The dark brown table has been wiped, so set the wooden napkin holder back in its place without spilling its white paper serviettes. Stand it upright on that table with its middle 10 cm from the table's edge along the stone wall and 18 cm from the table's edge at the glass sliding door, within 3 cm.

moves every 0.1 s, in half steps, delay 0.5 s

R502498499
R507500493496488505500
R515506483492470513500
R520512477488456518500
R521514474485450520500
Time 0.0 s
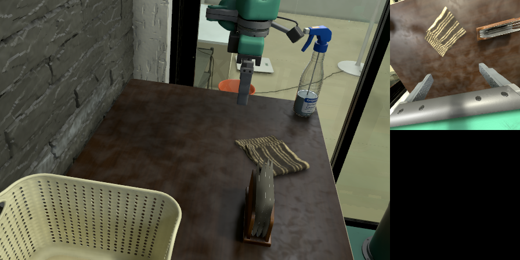C533 R536591434500600500485500401110e589498444

R523514470485450520500
R523514470485450520500
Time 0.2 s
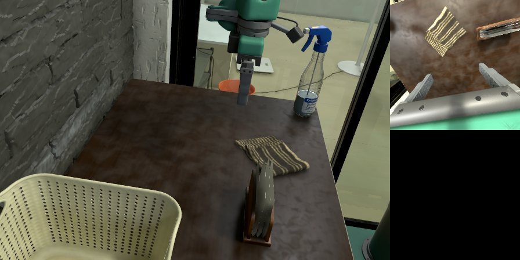C533 R536591434500600500485500401110e589498444

R520518469485448520500
R519516468485448520500
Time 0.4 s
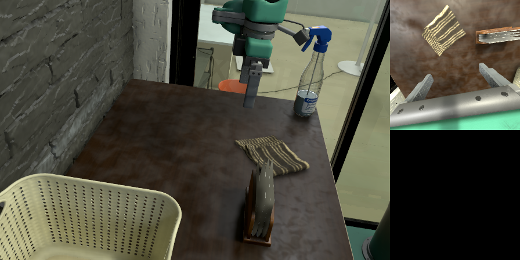C533 R538593432494600496500496400110e592496445

R514516467485448520500
R512520468485450520500
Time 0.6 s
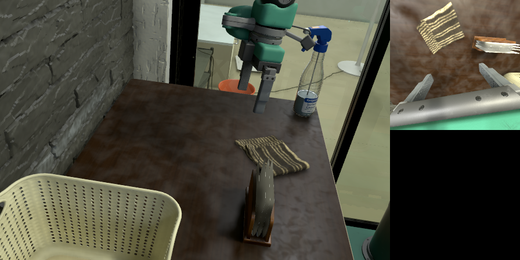C533 R540594429488599488520491403110e595495448

R508524466483450521500
R505522465483448521500
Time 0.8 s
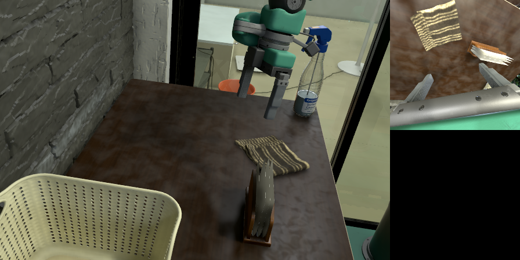C533 R542597425484597480540488409110e598495452

R504522466485448520500
R504522466485448520500
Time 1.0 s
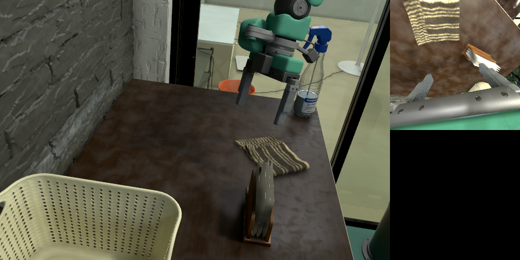C533 R544599421482594471558487420110e599497457

R504522471485454517500
R500518478487460516500e486548507
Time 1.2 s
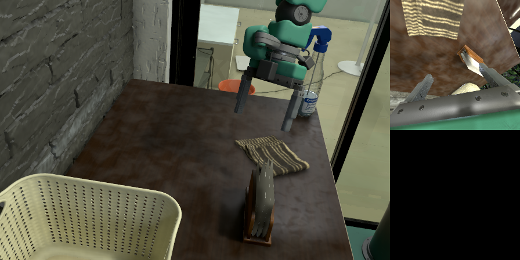C533 R545601418481591462574488433110e598501463

R503510483492472513500
R500502493
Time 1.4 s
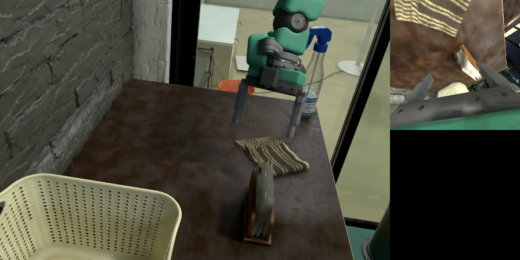C533 R545604414482587453586491450110e597508469

hold
R500498500500500500500
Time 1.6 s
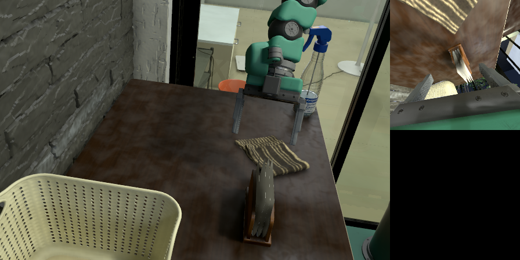C533 R546607410487582445595494469110e596516473

hold
hold
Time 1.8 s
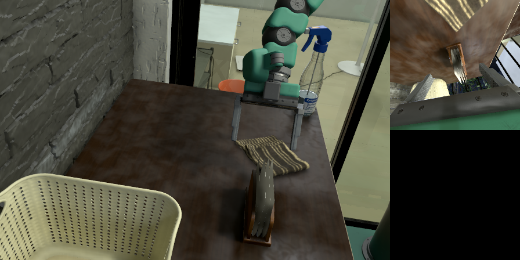C533 R546609408490579440598498482110e594521474

R499502496
R499514488
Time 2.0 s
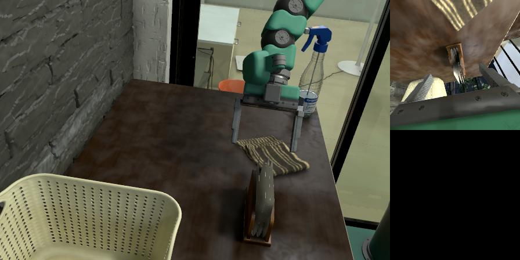C533 R546610407490579439599500484110e594523474

R500530476
R501544466
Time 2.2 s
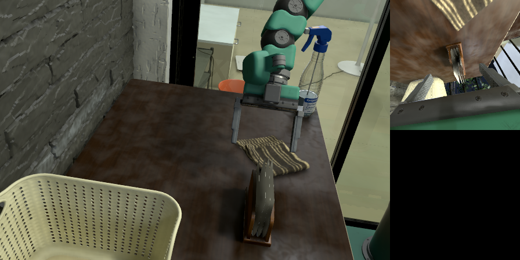C533 R546610407490579439599500485110e594523474

R503550462502500499500
R501548463e470516455
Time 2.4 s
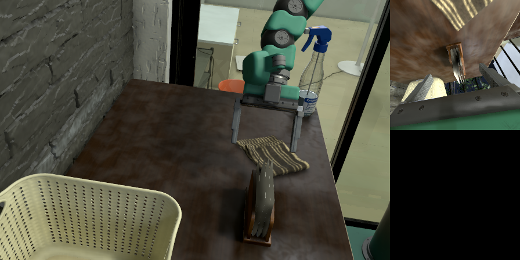C533 R546610407490579439599500485110e594523474

R501540466e469508458
R503538476e485520471
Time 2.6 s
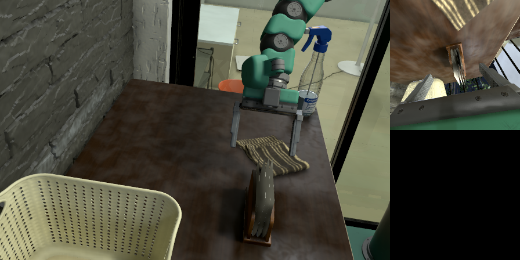C533 R545612406490579439599500484110e593524473

R501520480
R498516487
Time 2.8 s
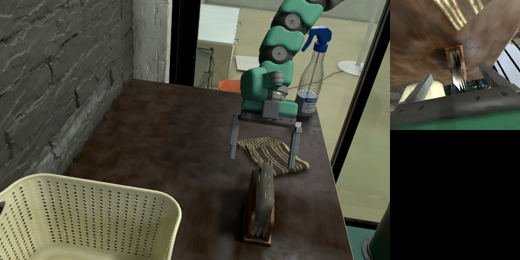C533 R545618402491579439599500485110e592528469

R500510493
hold
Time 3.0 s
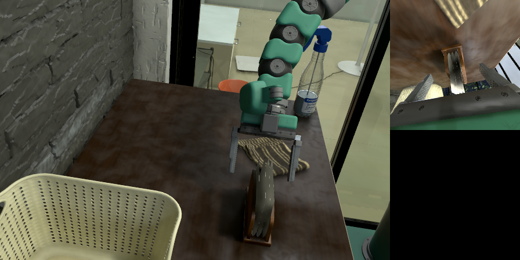C533 R545623397491579439599499485110e589530464

hold
hold
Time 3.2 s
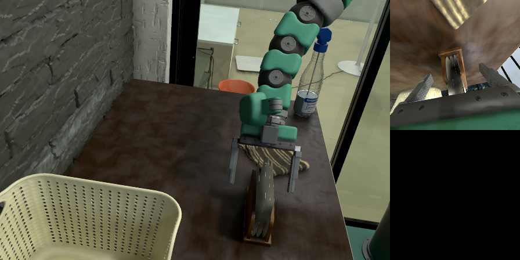C533 R546626395491579439599499485110e587532460

hold
hold
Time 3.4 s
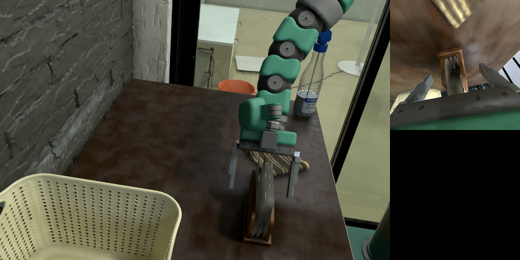C533 R545629393491579439599499485110e586534458

R500496500
hold
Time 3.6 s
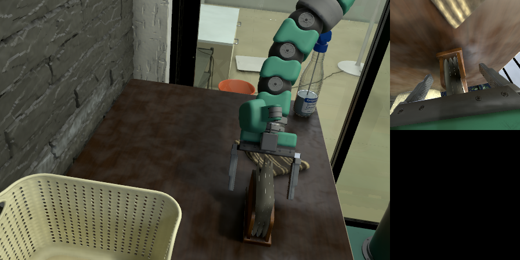C533 R545629393491579439599499485110e586534458

R502496499
hold
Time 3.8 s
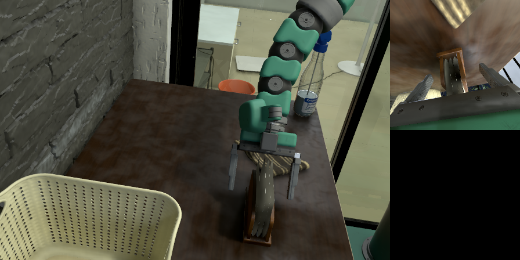C533 R545629393491579439599500485110e586534458

hold
R500496500500498500460
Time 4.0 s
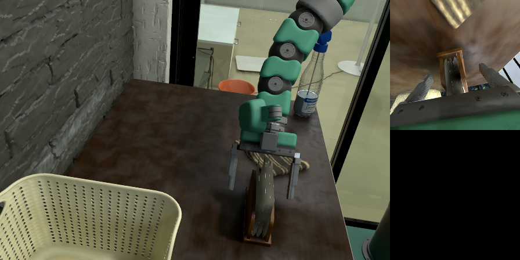C533 R545629393491579439599500485110e586534458

R500496500500498500460
R501498502500500500460
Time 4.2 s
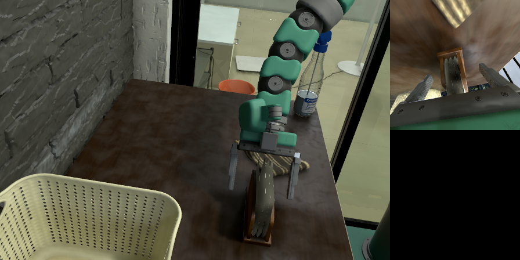C533 R545629393491579439599500485110e586534458

R503498501500500500460
R502498499500500500460
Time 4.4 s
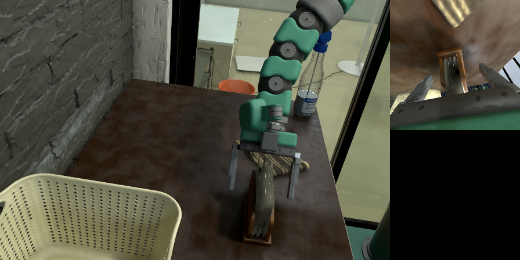C533 R545629393491579439599500485110e586534458

R502498499500500500468
hold
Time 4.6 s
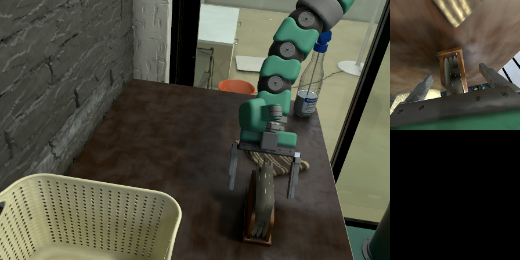C533 R545628393491579439599500485110e586534458

hold
R500498500500500500494
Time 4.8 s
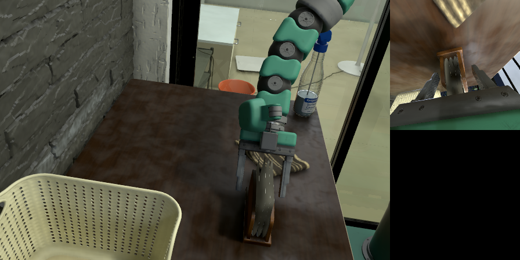C533 R545628393491579439599500485068e586534458

R500490500
R500478500
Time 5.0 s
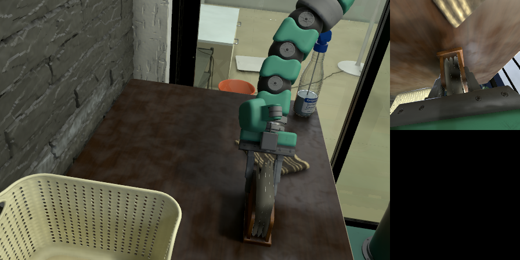C533 R545628393491579439599500485041e586534458

R500462500
R500448500
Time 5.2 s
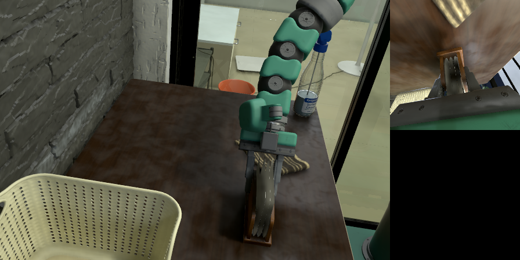C533 R545628393491579439599500485041e586534458

R501440502
R502440499
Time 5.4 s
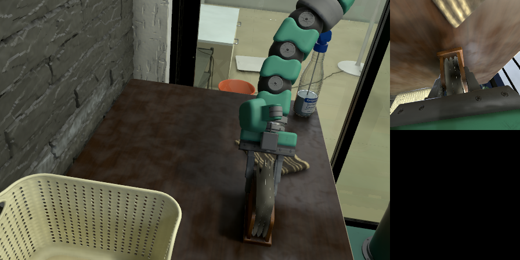C533 R545628393491579439599500485041e586534458

R502452499
R502468499
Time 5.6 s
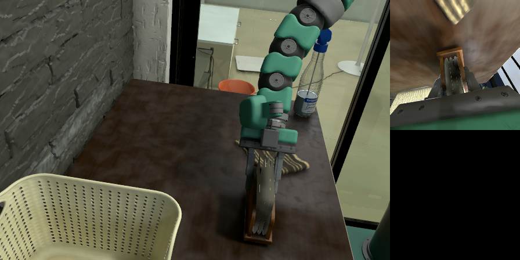C533 R545626393491579440599500485041e586532458

R500482500
R500490500
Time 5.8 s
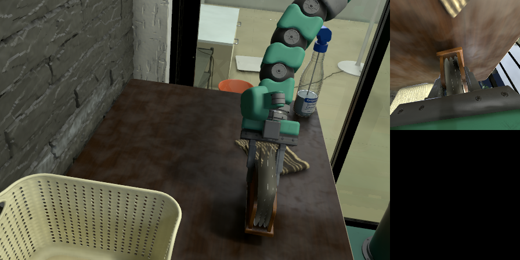C533 R545620393491579440599500485041e587528459

hold
hold
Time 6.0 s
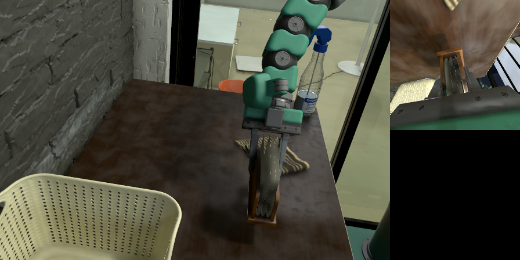C533 R545614393491579440599500485041e588523459

R499496503
R491496516500506500500
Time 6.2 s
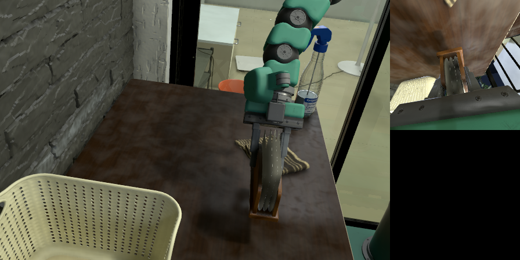C533 R545611393491579440599500485041e589521459

R478496532500514500500
R463496552498526501500
